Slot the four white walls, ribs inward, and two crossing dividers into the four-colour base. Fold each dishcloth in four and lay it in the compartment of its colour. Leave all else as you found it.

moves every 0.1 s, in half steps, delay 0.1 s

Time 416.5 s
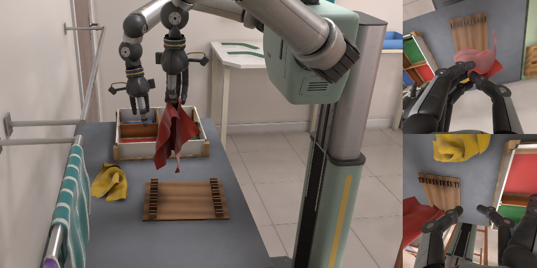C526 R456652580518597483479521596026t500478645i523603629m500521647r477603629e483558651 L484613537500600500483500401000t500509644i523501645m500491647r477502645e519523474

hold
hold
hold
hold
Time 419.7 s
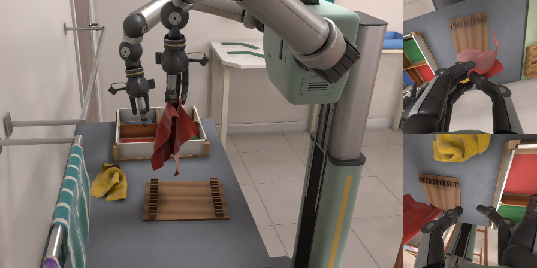C526 R456652580518597483479521596026t500478645i523603629m500521647r477603629e483558651 L484613537500600500483500401000t500509644i523501645m500491647r477502645e519523474

hold
hold
hold
hold
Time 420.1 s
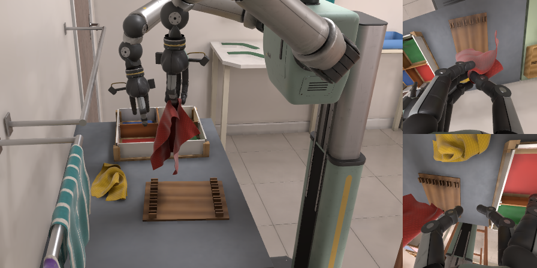C526 R456652580518597483479521596026t500478645i523603629m500521647r477603629e483558651 L484613537500600500483500401000t500509644i523501645m500491647r477502645e519523474

hold
hold
hold
hold
hold
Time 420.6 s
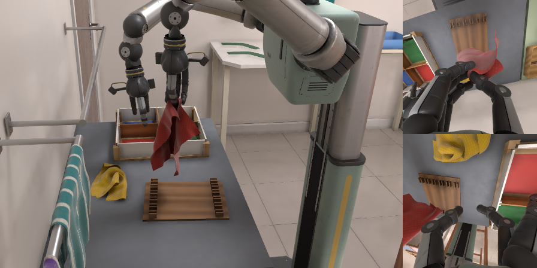C526 R456652580518597483479521596026t500478645i523603629m500521647r477603629e483558651 L484613537500600500483500401000t500509644i523501645m500491647r477502645e519523474

hold
hold
hold
hold
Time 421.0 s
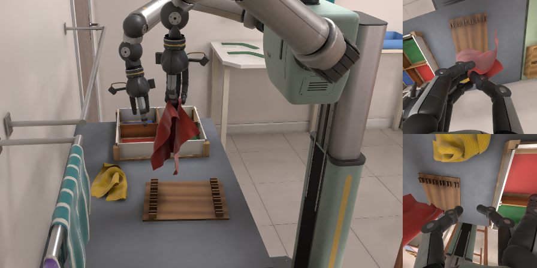C526 R456652580518597483479521596026t500478645i523603629m500521647r477603629e483558651 L484613537500600500483500401000t500509644i523501645m500491647r477502645e519523474

Rt500499500
Rt500491503i500495504m500509503r500495504
Rt500473505i500486510m500523504r500486510
Rt500459503i500477515m500541502r500477515
Rt500456498i500477513m500540498r500477514
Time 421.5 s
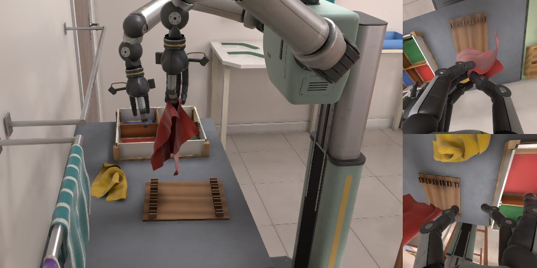C526 R456652580518597483479521596054t500464649i523594636m500535650r477594635e483558651 L484613537500600500483500401000t500509644i523501645m500491647r477502645e519523474

Rt500468496r500484509
Rt500481495m500517496r500491504
Rt500491497
hold
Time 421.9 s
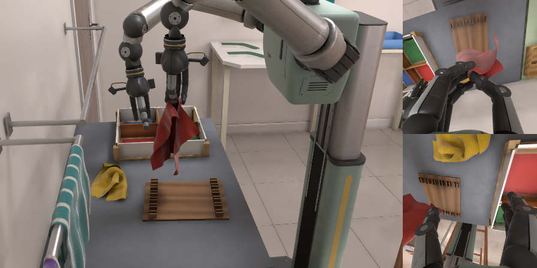C526 R456652580518597483479521596126t500427646i523575646m500571647r477575646e483558651 L484613537500600500483500401000t500509644i523501645m500491647r477502645e519523474

Rt500499499i500497501m500500499r500499500
R504498499500502500500t500504500i500494501m500495500r500496500
R505498497500504498500t500507500i500491501m500492500r500492500 L501500498500498500500e503492505
R507496494497506497500t500509500i500490500m500490500r500490500 L501500496500496500500e506488507
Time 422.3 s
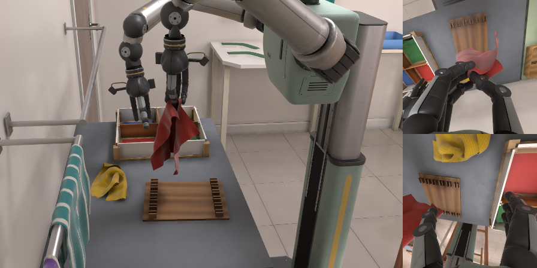C526 R456652580518597482480521596125t500428646i523571647m500570647r477571647e483558651 L484614537500600500484500401000t500509644i523501645m500491647r477502645e519523474

R507496494497508497500t500510500i500489500m500490500r500490500 L499500496500494500500e506490507
R509496494497510495500t500509500i500490500m500490500r500490500 L497500497500492500500e501496504
R508494492497512495500t500507499i500490500m500489500r500490500 L497502497500490500500
R510494489496514493500t500506499i500489500m500489500r500489500 L497504495500490502500
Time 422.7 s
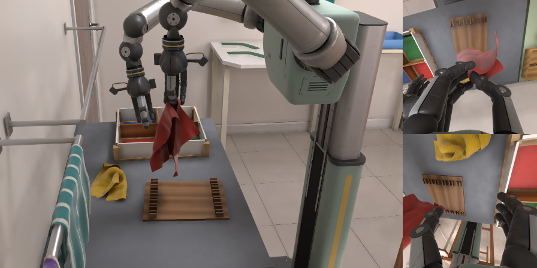C526 R457652578520596479488524596101t500439646i523558647m500558647r477558647e484559652 L483614536501600500489500401000t500509644i523501645m500491647r477502645e521520475

R512494489496516491500t500506499i500489500m500489500r500489500 L496504493500488502500
R513494487494518491500t500507500i500489500m500489500r500489500 L496502493500486500500
R515494486494518491500t500508500i500489500m500488500r500489500 L496502493500486500500
R515492486493520489500t500509500i500489500m500488500r500488500 L494504493500486500500
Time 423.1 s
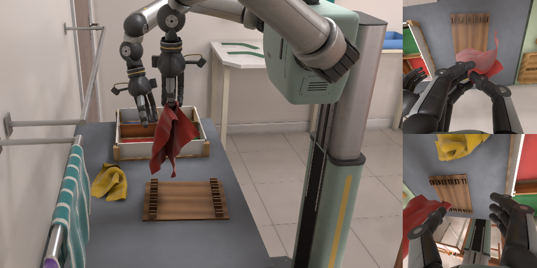C526 R459651576523594474500527596084t500444645i523546647m500546647r477547647e484561654 L481615535500600500497500400000t500509644i523501645m500491647r477502645e520522474

R515492486493522489500t500510500i500495500m500495500r500495500 L494504493500486500500
R515494486493520489500t500510500i500495500m500495500r500495500 L494504493500484500500
R513494487493520489500t500510500r500496500 L494504491500484500500
R515494484493520489500t500510500 L494504491498486500500
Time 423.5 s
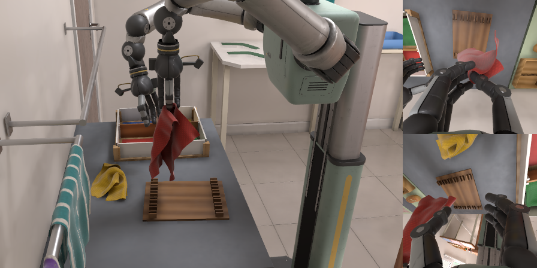C526 R462649573526590466517531594065t500454645i523537647m500536647r477537647e485565658 L480616534501600500509500400000t500509644i523501645m500491647r477502645e519523474

R515492484495520489500t500501500i500498500m500498500 L494504493499486502500
R515492486495520489500t500500499m500499500r500499500 L494504493500484502500
R515492486493520489500t500502500 L496504493500484500500
R515494486493520489500r500499500 L494504493500486500500
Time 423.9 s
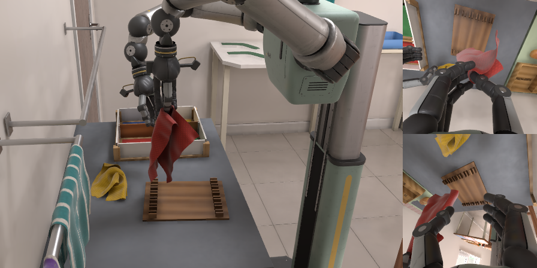C526 R465648569527586457536532588056t500460645i523534647m500534647r477534647e486568661 L478617532500600500522500402000t500509644i523501645m500491647r477502645e518525473

R515494486493520489500t500506499i500497499m500498499r500497499 L494504493500486500500
R515492484494522491500t500502500i500500499m500501500r500500499 L494504491500486500500
R515494486494522491500t500502500m500501500r500501500 L494504491500484500500
R517492486493520489500i500501500 L496504493500484502500e499502502
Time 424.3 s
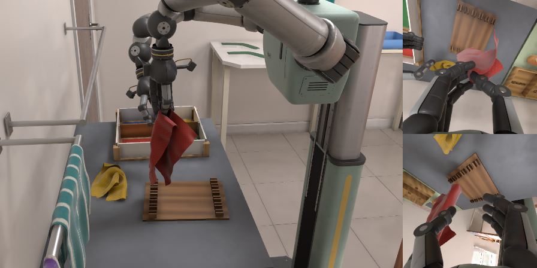C526 R468647566526583450550532580051t500464645i523533646m500533646r477532646e488572665 L476618531501600500531500405000t500509644i523501645m500491647r477502645e518526472

R517494486493520489500 L494504493500486502500
R515492484493520489500 L494502491500486500500
R515494486493520489500 L494504491500486500500
R515494486493520489500 L494504493500486500500
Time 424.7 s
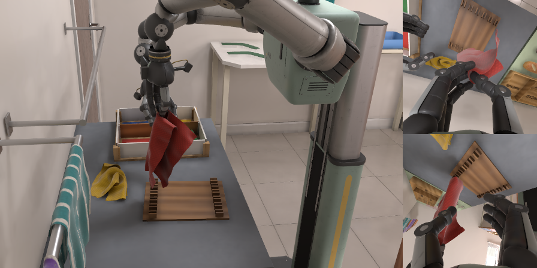C526 R471645562524577441566531568052t500464645i523534646m500534647r477534647e491576669 L474620529500600500543500410000t500509644i523501645m500491647r477502645e518527472

R517494486493520489500 L494504493500484500500
R515492486493520489500 L494504493500484502500
R515494486493520489500 L494504491500486502500
R517494484494520491500 L496504491500486500500
